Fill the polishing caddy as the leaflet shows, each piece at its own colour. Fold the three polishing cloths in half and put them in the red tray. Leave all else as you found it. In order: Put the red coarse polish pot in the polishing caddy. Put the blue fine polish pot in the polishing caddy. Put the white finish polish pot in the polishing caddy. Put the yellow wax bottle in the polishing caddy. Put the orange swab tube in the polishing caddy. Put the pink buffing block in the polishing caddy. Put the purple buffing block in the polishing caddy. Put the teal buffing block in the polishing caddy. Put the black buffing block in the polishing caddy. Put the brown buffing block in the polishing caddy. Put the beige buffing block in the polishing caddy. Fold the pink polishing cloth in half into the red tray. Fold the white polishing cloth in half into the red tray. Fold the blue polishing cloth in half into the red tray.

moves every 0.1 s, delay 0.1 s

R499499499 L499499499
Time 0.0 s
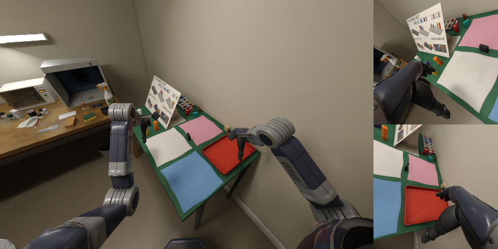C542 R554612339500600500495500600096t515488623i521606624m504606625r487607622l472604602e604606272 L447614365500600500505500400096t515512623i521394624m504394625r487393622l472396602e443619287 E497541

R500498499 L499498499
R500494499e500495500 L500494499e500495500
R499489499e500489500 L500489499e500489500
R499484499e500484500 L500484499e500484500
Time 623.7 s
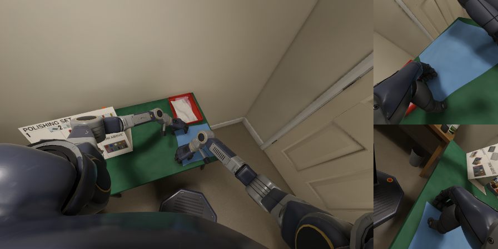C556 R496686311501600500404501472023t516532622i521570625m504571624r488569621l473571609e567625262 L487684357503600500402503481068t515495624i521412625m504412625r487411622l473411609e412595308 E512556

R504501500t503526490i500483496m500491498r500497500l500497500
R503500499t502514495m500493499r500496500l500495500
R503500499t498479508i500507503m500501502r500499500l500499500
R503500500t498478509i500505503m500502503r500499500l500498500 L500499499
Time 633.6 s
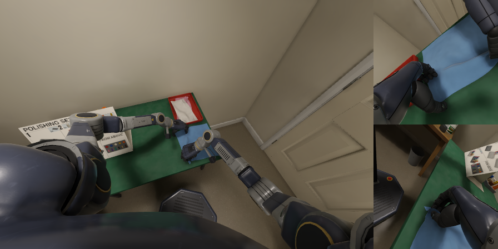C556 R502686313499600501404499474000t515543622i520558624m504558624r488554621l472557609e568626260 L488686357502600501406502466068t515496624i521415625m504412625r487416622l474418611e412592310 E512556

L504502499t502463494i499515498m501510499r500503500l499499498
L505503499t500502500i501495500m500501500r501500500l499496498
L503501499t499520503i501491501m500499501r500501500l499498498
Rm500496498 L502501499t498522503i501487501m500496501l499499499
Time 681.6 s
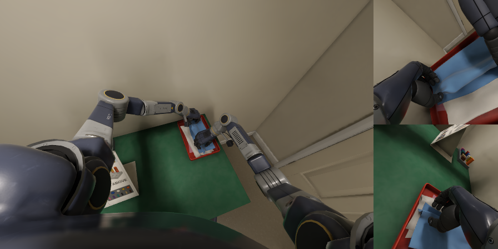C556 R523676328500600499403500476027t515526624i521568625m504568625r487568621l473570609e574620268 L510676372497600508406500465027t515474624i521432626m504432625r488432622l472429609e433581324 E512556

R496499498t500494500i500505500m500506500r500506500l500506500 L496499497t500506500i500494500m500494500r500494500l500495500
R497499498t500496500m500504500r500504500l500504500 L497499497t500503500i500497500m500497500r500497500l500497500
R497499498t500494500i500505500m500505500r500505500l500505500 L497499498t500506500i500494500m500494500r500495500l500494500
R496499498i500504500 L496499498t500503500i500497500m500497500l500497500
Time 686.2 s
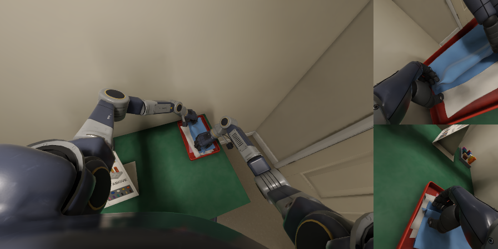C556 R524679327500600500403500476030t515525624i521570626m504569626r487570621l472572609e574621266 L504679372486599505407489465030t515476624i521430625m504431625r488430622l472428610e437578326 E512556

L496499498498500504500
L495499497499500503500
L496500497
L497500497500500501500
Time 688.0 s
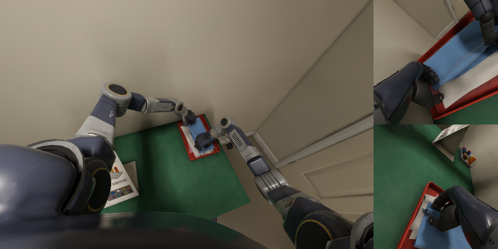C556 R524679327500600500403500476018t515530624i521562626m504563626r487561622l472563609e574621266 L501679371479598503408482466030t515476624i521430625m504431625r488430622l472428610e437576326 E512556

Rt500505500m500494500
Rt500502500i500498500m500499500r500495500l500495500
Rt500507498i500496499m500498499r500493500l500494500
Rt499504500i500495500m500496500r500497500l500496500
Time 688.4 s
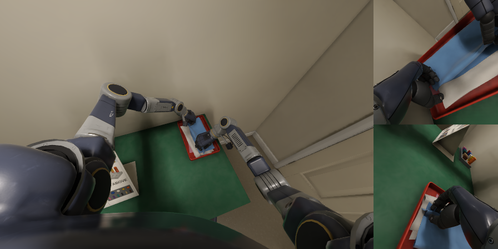C556 R524679327500600500403500476009t516534624i521557626m504559625r487556622l472558610e574621266 L501679371479598503408482466030t515476624i521430625m504431625r488430622l472428610e437576326 E512556

Rt499505500i500494500m500495500r500495500l501494500
Ri500495500m500495500r500495500l501494500
Rt500505500i500493499m500495500l500494500
Rt500506500m500495500r500495500
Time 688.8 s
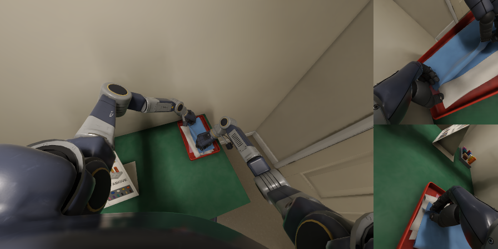C556 R524679327500600500403500476001t515537625i521553626m504554626r487551622l473552610e574621266 L501679371479598503408482466030t515476624i521430625m504431625r488430622l472428610e437576326 E512556

Rt500508499m500494499
Rt500506499m500497499
Rt501512497i499494498m501496498
Rt501516495i499491497m501495497
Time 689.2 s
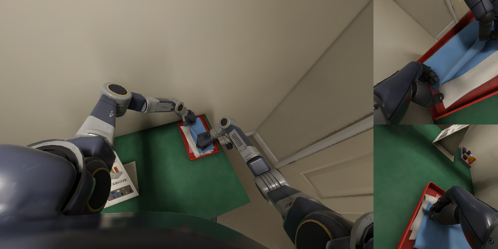C556 R524679327500600500403500476000t515536626i521550626m504553627r487547622l472549610e574621266 L501679371479598503408482466030t515476624i521430625m504431625r488430622l472428610e437576326 E512556

Rt502519494m501494497
hold
Rt501518494i498490496
hold
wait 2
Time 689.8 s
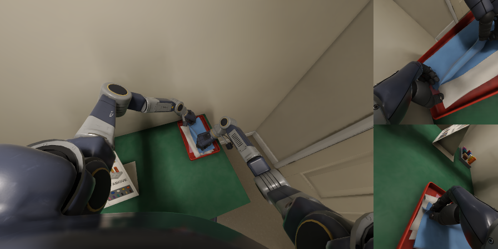C556 R524679327500600500403500476000t515537626i521551626m504553627r487547622l472549610e574621266 L501679371479598503408482466030t515476624i521430625m504431625r488430622l472428610e437576326 E512556

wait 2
R500498499
R499496499
R499494499
R499493499
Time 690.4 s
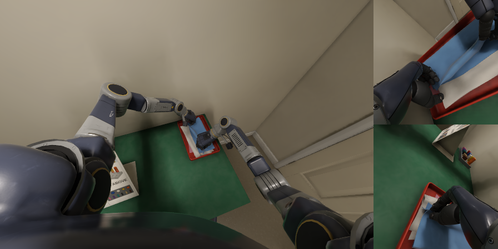C556 R523678327500600500403500476000t515538626i521551626m504553627r487547622l472549610e574621266 L501679371479598503408482466030t515476624i521430625m504431625r488430622l472428610e437576326 E512556

R499493499
R498493499500499500500
R498493498
R498494498
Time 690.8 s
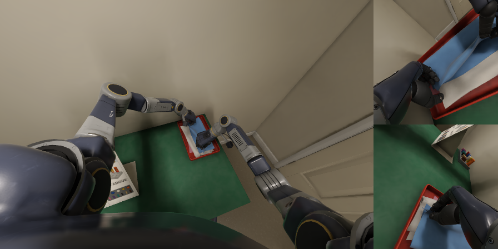C556 R523675327500600500403500475000t515538626i521551626m504553627r487547622l472549610e574621266 L501679371479598503408482466030t515476624i521430625m504431625r488430622l472428610e437576326 E512556

R498495498
R498496498
hold
hold
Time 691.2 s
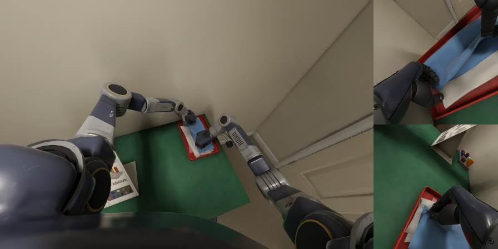C556 R522674327500600500403500475000t515538626i521551626m504553627r487547622l472549610e574621266 L501679371479598503408482466030t515476624i521430625m504431625r488430622l472428610e437576326 E512556

R500499499
hold
hold
hold
hold
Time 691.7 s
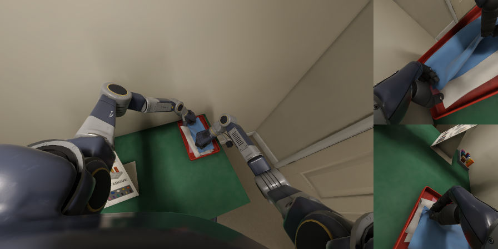C556 R522674327500600500403500475000t515538626i521551626m504553627r487547622l472549610e574621266 L501679371479598503408482466030t515476624i521430625m504431625r488430622l472428610e437576326 E512556

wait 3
R498500498
R497500498500501500500
R496501498
R496501499
R496502499
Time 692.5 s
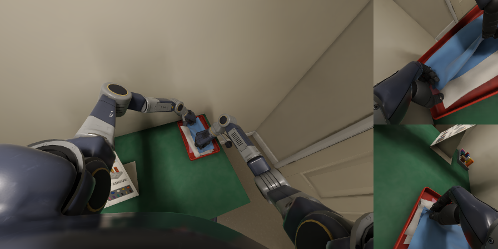C556 R520674326500600500403500476000t515538626i521551626m504553627r487547622l472549610e574621266 L501679371479598503408482466030t515476624i521430625m504431625r488430622l472428610e437576326 E512556

R496503499
R496504498
R497505498
R499506499
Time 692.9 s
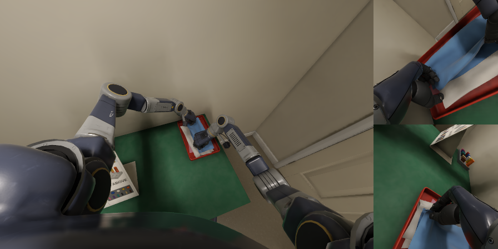C556 R519676326500600500403500476000t515538626i521551626m504553627r487547622l472549610e573621266 L501679371479598503408482466030t515476624i521430625m504431625r488430622l472428610e437576326 E512556

R501505500
R503504500
R504503500
R504502500
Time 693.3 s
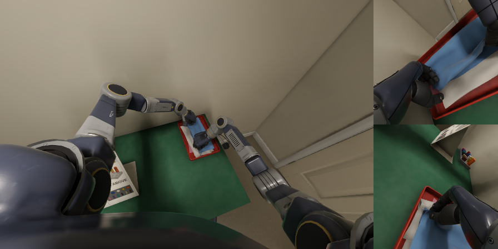C556 R519678327500600500403500476000t515538626i521551626m504553627r487547622l472549610e573621266 L501679371479598503408482466030t515476624i521430625m504431625r488430622l472428610e437576326 E512556

R504501500
R504501500
R504500500
hold
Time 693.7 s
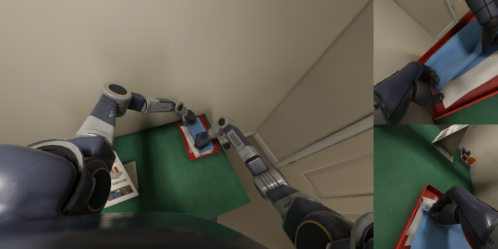C556 R521679327500600500403500476000t515538626i521551626m504553627r487547622l472549610e573621266 L501679371479598503408482466030t515476624i521430625m504431625r488430622l472428610e437576326 E512556

hold
R500500499
hold
hold
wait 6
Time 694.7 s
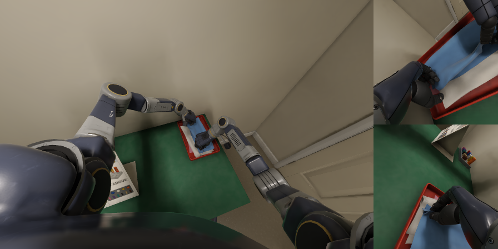C556 R521679327500600500403500476000t515538626i521551626m504553627r487547622l472549610e573621266 L501679371479598503408482466030t515476624i521430625m504431625r488430622l472428610e437576326 E512556

hold
hold
hold
hold
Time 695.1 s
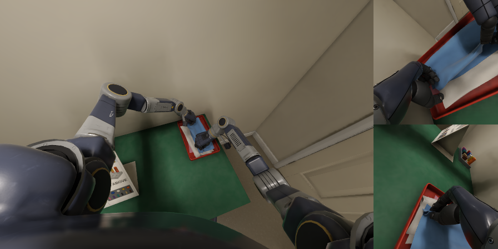C556 R521679327500600500403500476000t514538626i521551626m504553627r487547622l472549610e573621266 L501679371479598503408482466030t515476624i521430625m504431625r488430622l472428610e437576326 E512556

hold
hold
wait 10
R499499499500500501500
R498500499499500502500t502512495i500493497m500496497r500502500l500501500
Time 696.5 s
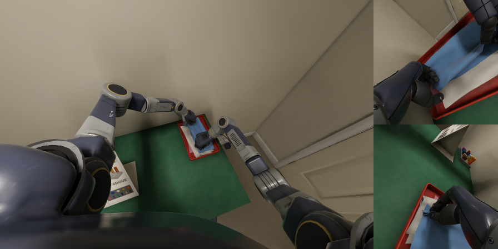C556 R521679327500600500403500476000t514539626i521551626m504553627r487547622l472549610e573621266 L501679371479598503408482466030t515476624i521430625m504431625r488430622l472428610e437576326 E512556

R497500498499500503500t501501498i500505500m500504498r500507499l499510501
Rt501501499i500503500m500501499r500508500l500507500
R498499498500500503500t501492499i499512500m500510499r500513500l500512500
R498499499499500503500t501495500i500506499m500505500r500506500l500505499
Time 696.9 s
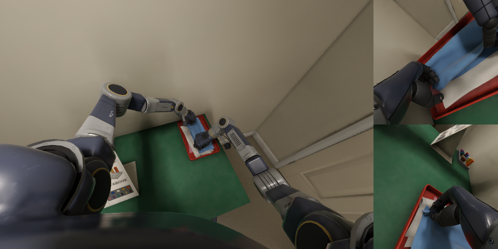C556 R520679327496600499403496476001t515539624i521555626m504555626r487554622l472557610e573621266 L501679371479598503408482466030t515476624i521430625m504431625r488430622l472428610e437576326 E512556

R498499499499500503500t500489500i500511499m500510500r500509500l500509499
R498499499499500503500t500497500i500503500m500502500r500504500l501504500
R499499498499500502500t500493500i500506500m500506500r500508500l501508500
R499498498499500502500t500497500m500503500
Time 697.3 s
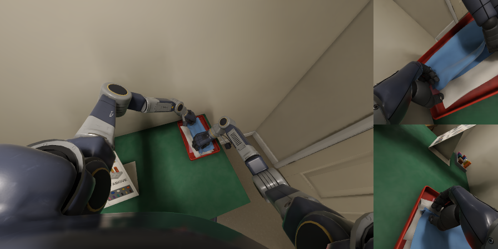C556 R519679327492600497403491476019t515530624i521564625m504564625r487563622l472565609e572621267 L501679371479598503408482466030t515476624i521430625m504431625r488430622l472428610e437576326 E512556

R499498498499500503500t500494500i500505500m500506500r500506500l500506500
R498499499499500503500m500503500
R498499499500500503500t500495500i500505500m500505500r500505500l500505500
R498498498500500503500
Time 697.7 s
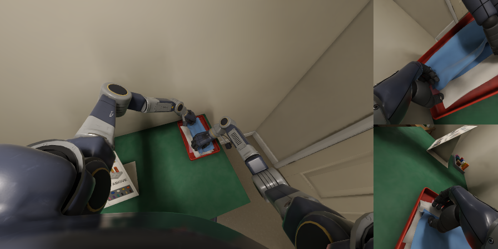C556 R518679327488599496404487476030t515525624i521569625m504569625r487570622l473572609e572621267 L501679371479598503408482466030t515476624i521430625m504431625r488430622l472428610e437576326 E512556

R498499498499500502500t500495500i500505500m500505500r500505500l500505500
R499499498499500502500
R499499499
hold
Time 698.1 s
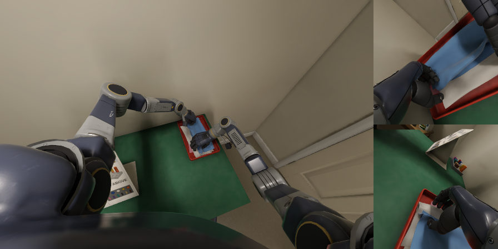C556 R517678326484599495404484476039t515520624i521574625m504574625r487574622l473577609e572621267 L501679371479598503408482466030t515476624i521430625m504431625r488430622l472428610e437576326 E512556

R500499499
hold
hold
L500492498500500499500t500501500i500499500m500499500r500499500l500499500
L500484497501501498500t500503500i500497500m500497500r500498500l500498500
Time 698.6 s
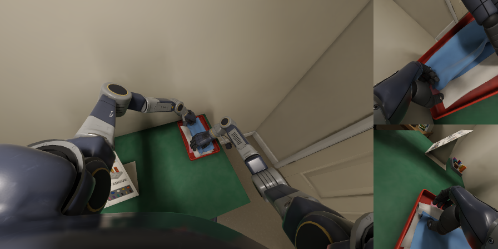C556 R517678326484599495404483476040t515519624i521574625m504575625r487575622l473577609e572621267 L501679371479598503408482466030t515476624i521430625m504431625r488430622l472428610e437576326 E512556

L498481497501501496500
L496480496501500495500t500504500i500497500m500497500r500497500l500497500
L491479494502500494500i500498500m500497500r500497500l500497500
L485478491502500494500t500503500i500497500m500497500r500497500l500496500
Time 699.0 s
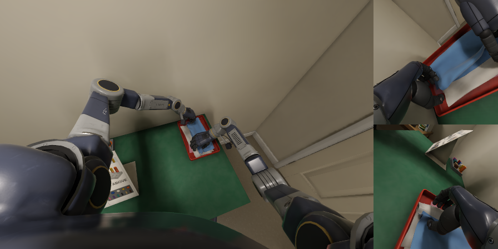C556 R517678326484599495404483476040t515519624i521574625m504575625r487575622l473577609e572621267 L500672370485599504407487466036t515478625i521427626m504428625r488427622l472426610e431571326 E512556

L479479489502500493500t500504500i500497500m500497500r500497500l501496500
L476479487502500493500i500497500m500497500r500497500
L477481486501500495500t500503500i500497500m500497500r500497500l500497500
L479484488501500498500t501503500i500497500m500497500r500497500
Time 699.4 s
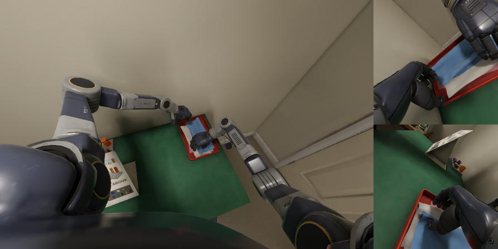C556 R517678326484599495404483476040t515519624i521574625m504575625r487575622l473577609e572621267 L491661366496600508406499466045t514483624i521424626m504423625r488423622l473421610e412565319 E512556

L481487489e479496487
L483489490i500498500r500498500l500498500e482497488
L485491490t500501500m500499500e486497490
L488493492e488496491
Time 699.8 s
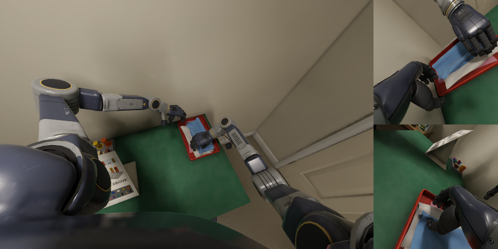C556 R517678326484599495404483476040t515519624i521574625m504575625r487575622l473577609e572621267 L483656362497600509406500466049t515485624i521421626m504421625r488421622l472419610e405563315 E512556

L493496495e495499496
Le499501499
hold
hold
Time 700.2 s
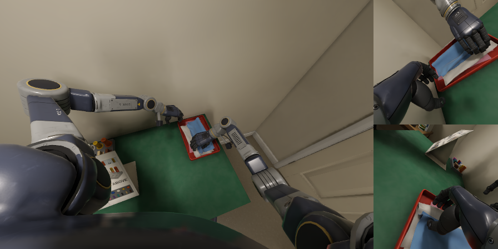C556 R517678327484599495404483476040t515519624i521574625m504575625r487575622l473577609e572621267 L480655360497600508406500466050t515486625i521420626m504420625r488420622l472418610e402562313 E512556

R502499501
R503498502500500501500
R503497503
R503498504
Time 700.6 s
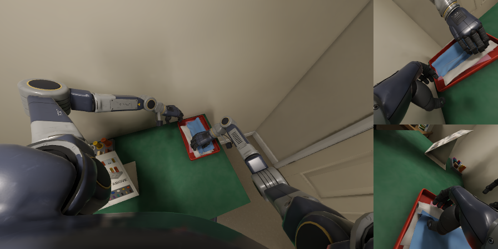C556 R518678327483598495405483476040t515519624i521574625m504575625r487575622l473577609e572620268 L480655360497600508406500466050t515486625i521420626m504420625r488420622l472418610e402562313 E512556

R502499504
R501499504
R501498505
R501499506
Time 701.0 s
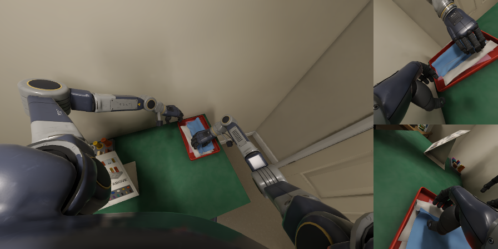C556 R519678329483598495405483476040t515519624i521574625m504575625r487575622l473577609e572619270 L480655360497600508406500466050t515486625i521420626m504420625r488420622l472418610e402562313 E512556

R500499506
R500499506
R500499508
R499499509
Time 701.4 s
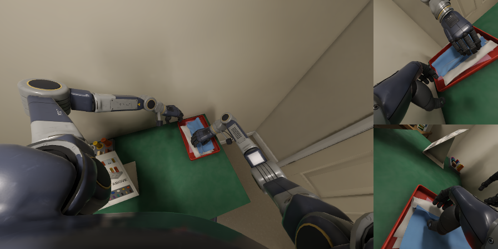C556 R519677333483598495405483476040t515519624i521574625m504575625r487575622l473577609e571617274 L480655360497600508406500466050t515486625i521420626m504420625r488420622l472418610e402562313 E512556

R498499508
R498499509
R497500509
R496500510
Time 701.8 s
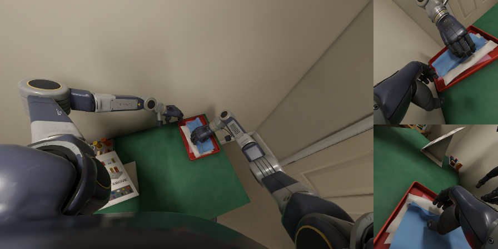C556 R518677337483598495405483476040t515519624i521574625m504575625r487575622l473577609e569615278 L480655360497600508406500466050t515486625i521420626m504420625r488420622l472418610e402562312 E512556

R496501510
R495501510
R494501507
R494501504
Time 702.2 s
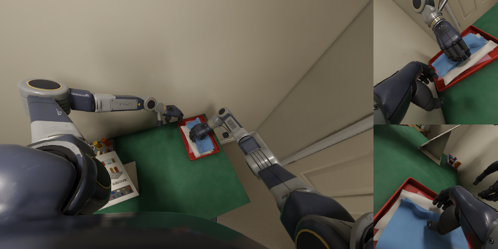C556 R515678342483598495405482476040t515519624i521574625m504575625r487575622l473577609e564610285 L480655360497600508406500466050t515486625i521420626m504420625r488420622l472418610e402562312 E512556

R494501500
R493501496
R493501493
R493500492
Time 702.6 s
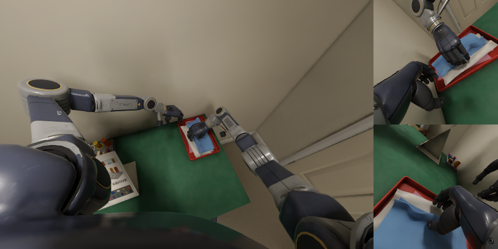C556 R512679343483598495404483476040t515519624i521574625m504575625r487575622l473577609e563610285 L480655360497600508406500466050t515486625i521420626m504420625r488420622l472418610e402562312 E512556

R496500491
R498499490
R500499490e507505494
R501499490e507504494
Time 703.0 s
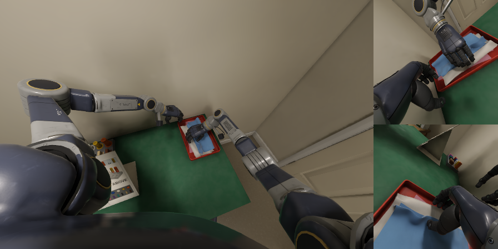C556 R510679339483598495404483476040t515519624i521574625m504575625r487575622l473577609e565613281 L480655360497600508406500466050t515486625i521420626m504420625r488420622l472418610e402562312 E512556

R502500490
R502499491
R501499492
R501499493
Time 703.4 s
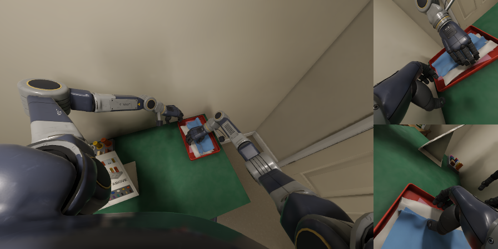C556 R511679336483598495404483476040t515519624i521574625m504575625r487575622l473577609e567615278 L480655360497600508406500466050t515486625i521420626m504420625r488420622l472418610e402562312 E512556

R502500493
R503500493
R503499493
R502499494
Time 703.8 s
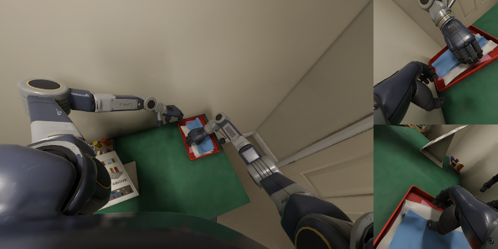C556 R511679333483598495404483476040t515519624i521574625m504575625r487575622l473577609e568617276 L480655360497600508406500466050t515486625i521420626m504420625r488420622l472418610e402562312 E512556

hold
hold
hold
hold
R502499497
